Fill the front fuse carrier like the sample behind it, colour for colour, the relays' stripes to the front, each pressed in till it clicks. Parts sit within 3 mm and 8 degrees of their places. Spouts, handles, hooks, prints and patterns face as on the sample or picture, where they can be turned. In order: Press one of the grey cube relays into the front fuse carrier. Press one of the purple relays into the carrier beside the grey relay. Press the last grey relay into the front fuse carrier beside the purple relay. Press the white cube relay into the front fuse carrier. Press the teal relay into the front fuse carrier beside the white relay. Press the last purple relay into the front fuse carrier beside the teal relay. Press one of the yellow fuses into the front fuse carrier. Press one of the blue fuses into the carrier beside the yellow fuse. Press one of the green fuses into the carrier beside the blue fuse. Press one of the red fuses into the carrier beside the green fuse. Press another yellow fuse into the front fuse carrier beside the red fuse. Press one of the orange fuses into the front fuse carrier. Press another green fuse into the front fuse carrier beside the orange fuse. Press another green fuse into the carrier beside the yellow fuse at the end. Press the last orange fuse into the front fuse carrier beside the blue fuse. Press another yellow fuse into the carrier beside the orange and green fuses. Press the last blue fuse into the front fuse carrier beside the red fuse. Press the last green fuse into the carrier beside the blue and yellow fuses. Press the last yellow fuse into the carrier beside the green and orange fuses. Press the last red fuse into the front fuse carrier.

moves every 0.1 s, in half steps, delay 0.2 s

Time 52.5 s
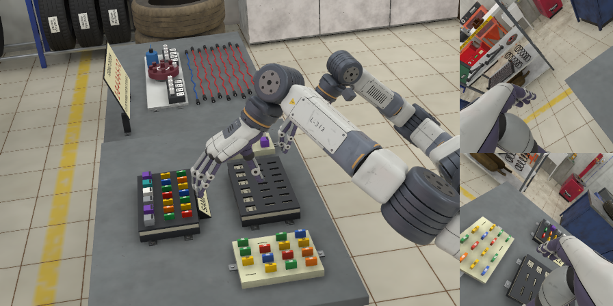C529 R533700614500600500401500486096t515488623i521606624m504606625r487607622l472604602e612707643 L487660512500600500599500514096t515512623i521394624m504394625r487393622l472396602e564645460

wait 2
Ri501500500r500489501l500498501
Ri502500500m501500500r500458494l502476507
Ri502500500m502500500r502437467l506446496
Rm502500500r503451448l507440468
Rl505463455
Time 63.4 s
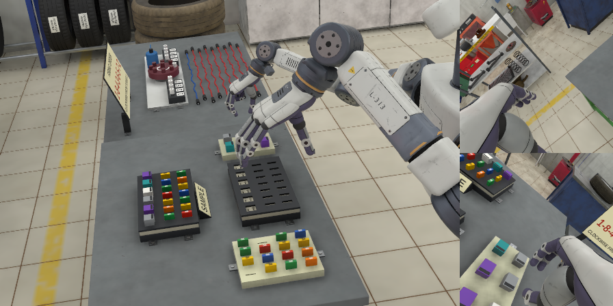C529 R491735744500600500401500487036t515521624i524572625m506573625r490540566l479539560e578701704 L510637498500600500600500503096t515512623i521394624m504394625r487393622l472396602e581638450

hold
R487502496
R470506490
R448520481
R436534479
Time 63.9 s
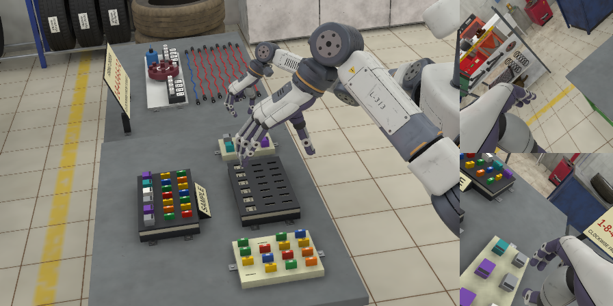C529 R489735744500600500401500487036t515521624i524572625m506573625r490540566l479539560e576701703 L510637498500600500600500503096t515512623i521394624m504394625r487393622l472396602e581638450

R441550480500498500500
R456558484
R477562491
R492560497
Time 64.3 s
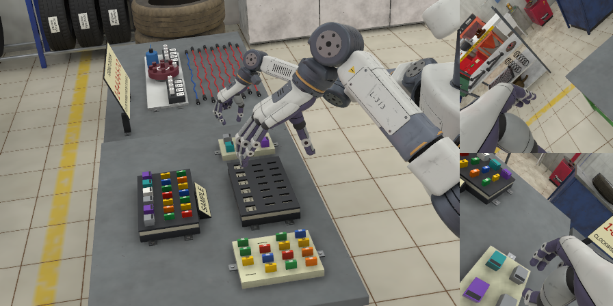C529 R477744739500600499401500486036t515521624i524572625m506573625r490540566l479539560e564698696 L510638497500600500600500503096t515512623i521394624m504394625r487393622l472396602e581638450

R499546501
R500532500
R500516500
hold
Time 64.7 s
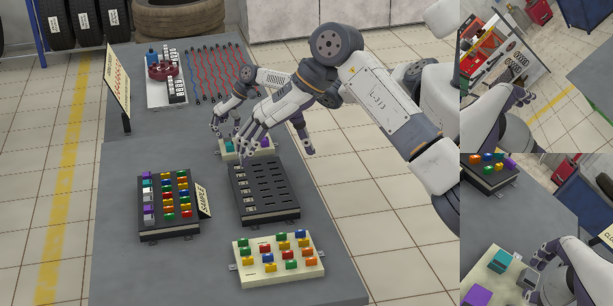C529 R476754739500600499401500486036t515521624i524572625m506573625r490540566l479539560e561697694 L510637498500600500600500503096t515512623i521394624m504394625r487393622l472396602e581638450

hold
hold
Rt500505500i500496500m500495500
hold
Rt500505500i500496500m500495500
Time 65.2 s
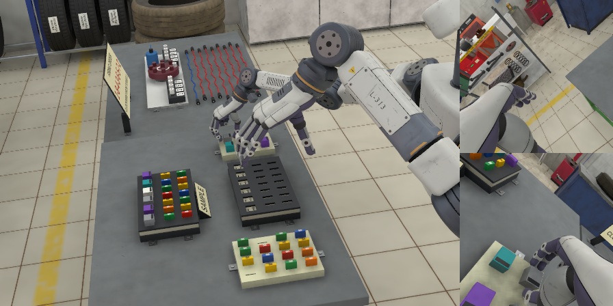C529 R476755739500600500401500486036t515521624i524572625m506573625r490540566l479539560e561698693 L510637498500600500600500503096t515512623i521394624m504394625r487393622l472396602e581638450

Rt500504500i500496500m500495500
Rt500504500i500496500m500495500
Rt500499500i500498500m500499500
Rt500507498i500497499m500496498r500500499l500500499
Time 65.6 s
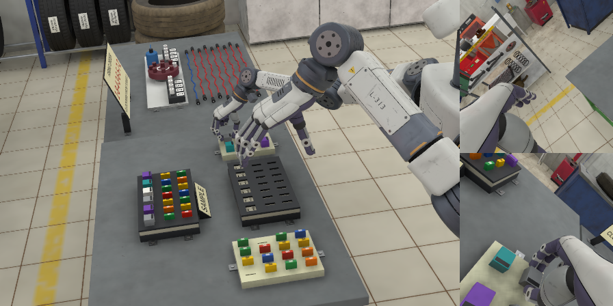C529 R476754739500600500401500486026t515526624i524567625m506567626r490540566l479539560e561698693 L510637498500600500600500503096t515512623i521394624m504394625r487393622l472396602e581638450

Rt501516496i499494498m500493497r500500497l500500497
Rt502522493i499491497m500490496
Rr500500497l501500497
R500488500t502521494i499490498m499489496r500500497l501501497
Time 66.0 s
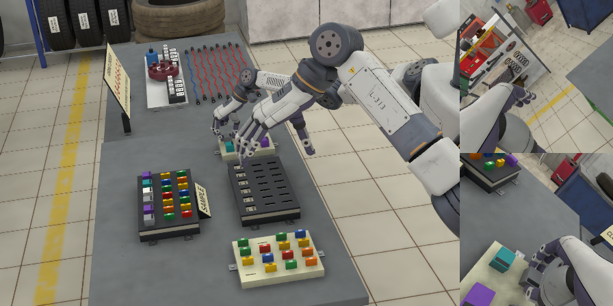C529 R476755739500600500401500486023t515528624i524566625m506566625r490540564l479539557e561698694 L510637498500600500600500503096t515512623i521394624m504394625r487393622l472396602e581638450

R499468501i498490497r500500497
R500446497r500500497l500500498
R501432493m500489496r500500497l500500498
R506434472
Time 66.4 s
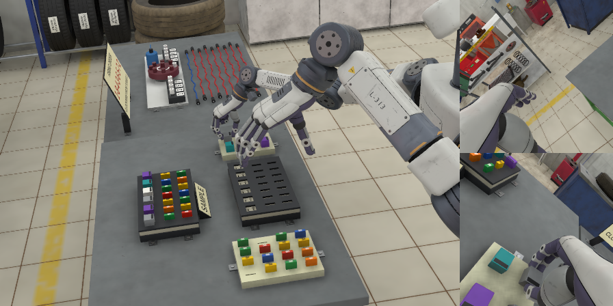C529 R476749739500600500401500486023t516528624i523566625m506565625r491540560l479540554e562698695 L510637498500600500600500503096t515512623i521394624m504394625r487393622l472396602e581638450

R509448441r499501498l500501498e554540520
R514470407
R519488380
R520496367r500501498l500501499
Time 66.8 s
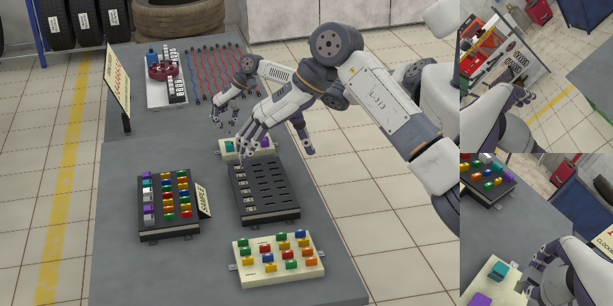C529 R477739729500600500401500486023t516528624i523566625m506565625r490541558l479541552e572705698 L510637498500600500600500503096t515512623i521394624m504394625r487393622l472396602e581638450

R520500361
R522500363
R520500364t501521493r500502499
R520500364
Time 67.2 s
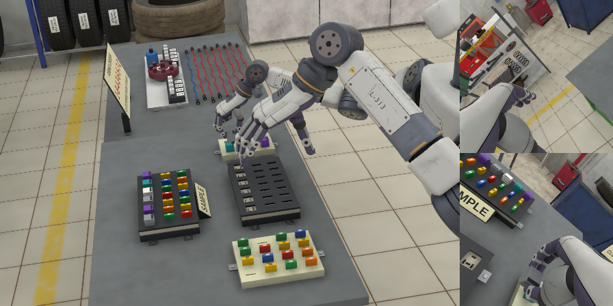C529 R482738703500600500401500486023t516528624i523566625m506565625r490542556l478541551e582715698 L510637498500600500600500503096t515512623i521394624m504394625r487393622l472396602e581638450

R520500361
R520500361
R522500363
R520500364500500500500
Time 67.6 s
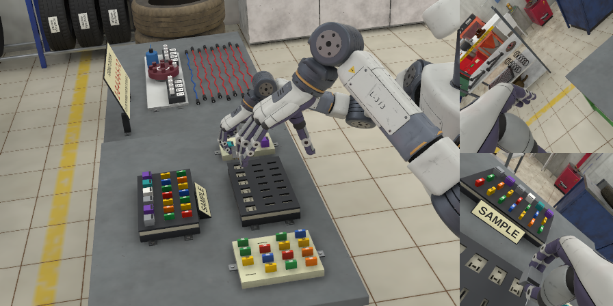C529 R486738676500600500401500486022t515528624i523566625m506565625r490543556l478542551e584721694 L510637498500600500600500503096t515512623i521394624m504394625r487393622l472396602e581638450

R522500363
R520500367
R520500367
R517502384
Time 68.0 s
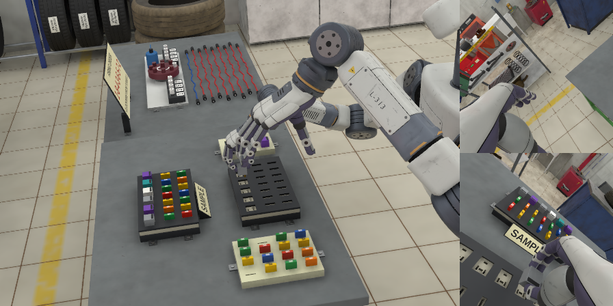C529 R490738649499600500401499486022t515528624i523566625m506565625r490543556l478542551e580727686 L510637498500600500600500503096t515512623i521394624m504394625r487393622l472396602e581638450

R514508407
R510520439
R504534470
R503540492
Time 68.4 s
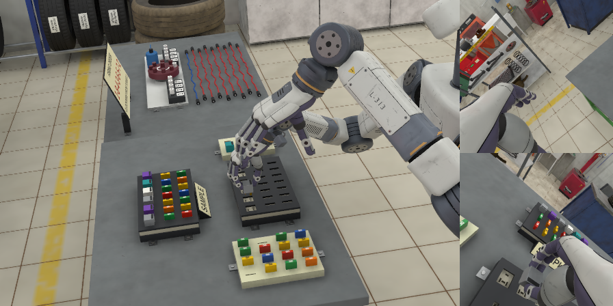C529 R493739631499600500401499486022t515528624i523566625m506565625r490543556l478542551e575732677 L510637497500600500600500503096t515512623i521394624m504394625r487393622l472396602e581638450

R500536500
R500524500
hold
hold
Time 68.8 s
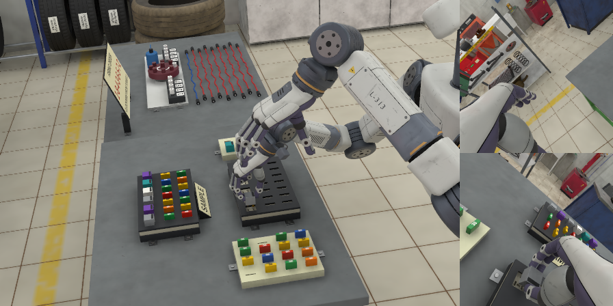C529 R493747629500600500401500486022t515528624i523566625m506565625r490543556l478542551e578734676 L510637498500600500600500503096t515512623i521394624m504394625r487393622l472396602e581638450

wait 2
R501500499
R503500497500498500500
hold
R501502499500498500500
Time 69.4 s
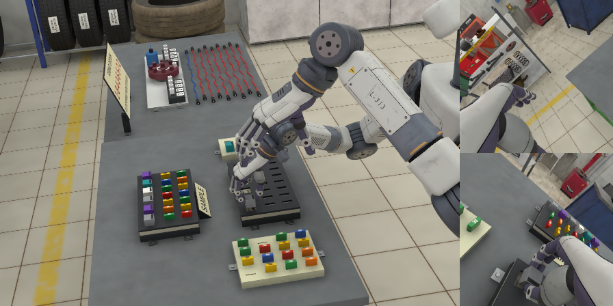C529 R494747628500600500401500486022t515528624i523566625m506565625r490543556l478542551e578734676 L510637498500600500600500503096t515512623i521394624m504394625r487393622l472396602e581638450

R501504499
R500508500
R500508500
R500508500
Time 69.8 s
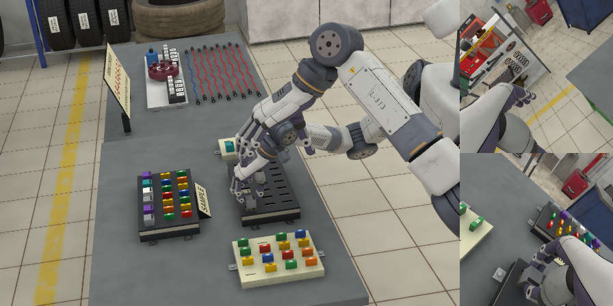C529 R494748628500600500401500485022t515528624i523566625m506565625r490543556l478542551e579734677 L510637498500600500600500503096t515512623i521394624m504394625r487393622l472396602e581638450

R500506500
hold
hold
R501514501t502524492i499488497m499487495
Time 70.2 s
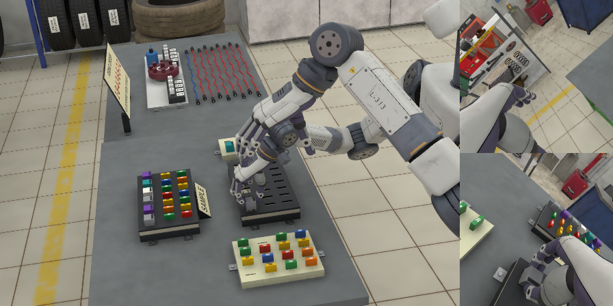C529 R494749628499600500401499485022t515528624i523566625m506565625r490543556l478542551e579735676 L510637497500600500600500503096t515512623i521394624m504394625r487393622l472396602e581638450

R501522501t503533486i499484495m499483492
R503530503t503534486i498483495m499482492
R503534503t503535485i498482494m500481492
R501542504
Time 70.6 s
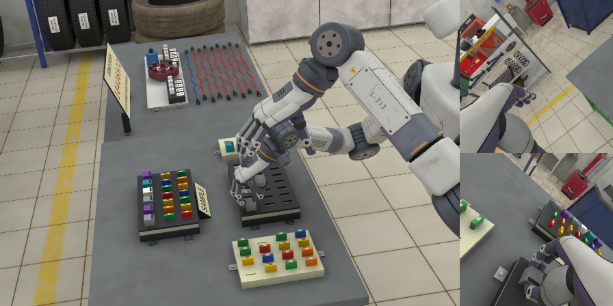C529 R494750628499600500401498485022t515529624i524566625m506565625r490543556l478542551e580735677 L510637497500600500600500503096t515512623i521394624m504394625r487393622l472396602e581638450

R503546506
R504540504
R503540503
hold
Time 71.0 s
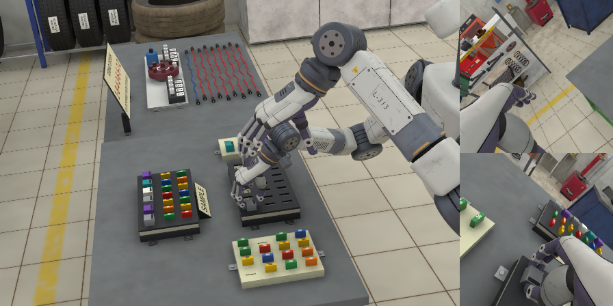C529 R494751628497600500401497485021t515529624i525565625m508565625r490543556l478542551e581736677 L511637497499600500600501503096t515512623i521394624m504394625r487393622l472396602e581638450

hold
R503528503t502518495i498491498m499490497
R501518501t500501500i500500501m500499500
R500508503t500498500i500502500m500502500
R499496501t500496500i500503500m500503500
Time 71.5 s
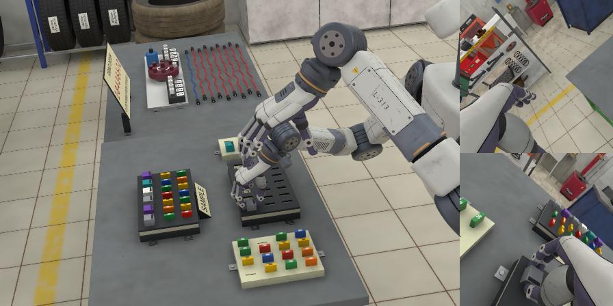C529 R494752628498600500401498485023t516528624i525567626m508566625r490543556l478542551e581736677 L511637497500600500600500503096t515512623i521394624m504394625r487393622l472396602e581639450

R500474500t500494500i500506500m500506500r500499502l500499501
R501458501t499494500i499506500m499505500r500496504l501497503
R501454510t500496500i499503500m499503500r500499505l500498505
R498462527t500499500r500499503l500499503
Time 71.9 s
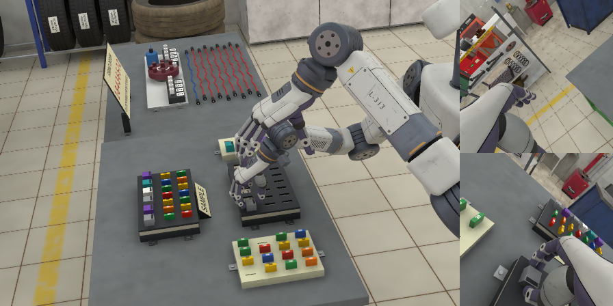C529 R494748628500600500401500485035t515522624i525572626m508572625r490541558l478540552e579734677 L510637498500600500600500503096t515512623i521394624m504394625r487393622l472396602e581638450

R497478562r500501504l500500502
R498492598r500500504l501500502
R500500627
R501500640r500500502l500500502
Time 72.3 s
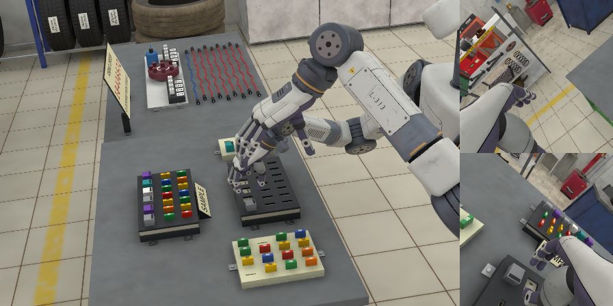C529 R494743639500600500401500485037t515521624i524573626m507573625r490541563l478539556e581731683 L510637497500600500600500503096t515512623i521394624m504394625r487393622l472396602e581638450

R498500643l500500502e551468557
R498500640r500499501
R498500643r500499501
R499500644l500500501
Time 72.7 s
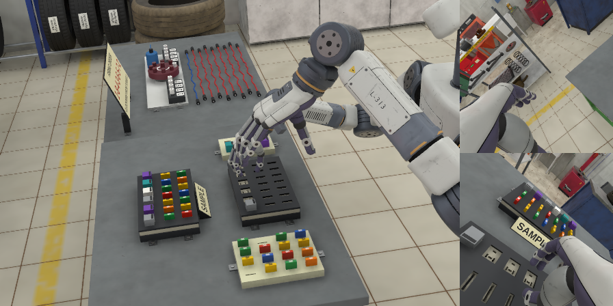C529 R493743667500600500401500485037t515521624i524573626m507573625r490541565l478539559e590724695 L510637498500600500600500503096t515512623i521394624m504394625r487393622l472396602e581638450

R498500643
R498500643500502500500
R499500641
R498500640
